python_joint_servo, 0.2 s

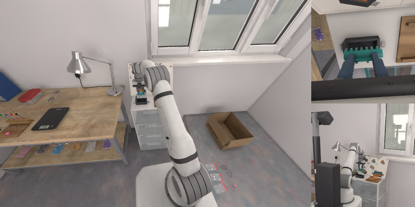R joints -13 49 64 0 68 17, 721 150 989, -2 0 -100, -8 -100 0, 35. Torso joints 516. Camera 4 137 1551, 70 -11 -70, -16 -99 0
arm.servo_j([-0.222, 0.852, 1.118, 0.004, 1.187, 0.297])
arm.gripper.move(0.035)
torso.move(0.516)

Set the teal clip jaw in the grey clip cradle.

arm.servo_j([-0.222, 0.853, 1.136, 0.014, 1.155, 0.293])
arm.gripper.move(0.032)
